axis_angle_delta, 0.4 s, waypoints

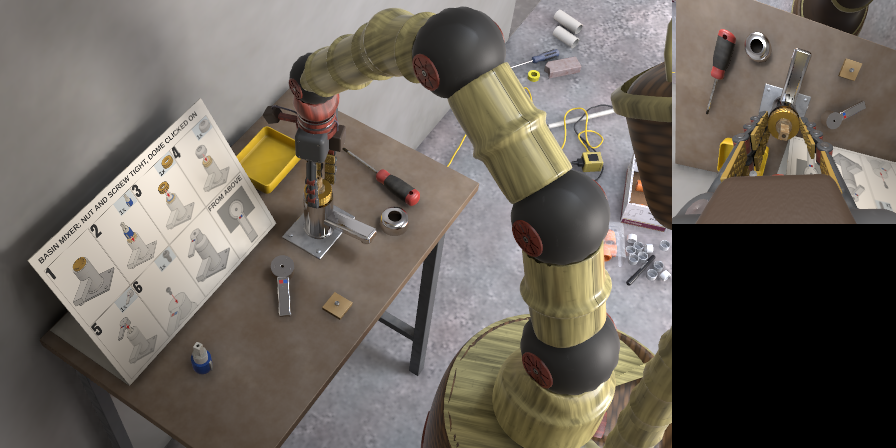R 489 -354 134, 0 0 -100, 1 100 0, 49. Base. Camera 171 661 1493, 16 -56 -81, -96 -27 0

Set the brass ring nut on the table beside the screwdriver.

position: 0.0 0.0 0.0; rotation: 0.00 0.00 1.00 6.0; gripper: 3.9
base: 0.0 0.0 0.0
